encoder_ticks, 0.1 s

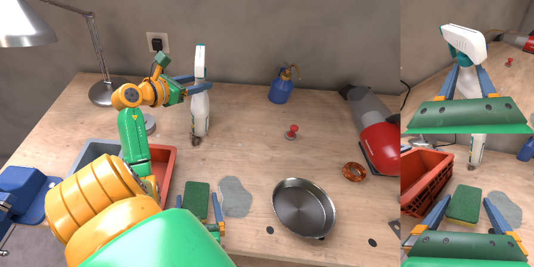R joints 17 -6 -99 86 -38 -48 -114, 223 234 22, 50 75 -43, 83 -56 0, 80. L joints 8 17 63 109 -123 78 -44, 402 442 184, 95 8 -31, 9 -100 2, 40. Torso joints 875. Camera 99 63 558, 39 49 -78, 79 -62 0
2245,1983,924,3025,1619,1502,751,80,2142,2237,2766,3284,645,2941,1551,40,875

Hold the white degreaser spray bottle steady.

2245,1983,924,3025,1619,1502,751,80,2141,2234,2766,3285,647,2937,1545,33,875
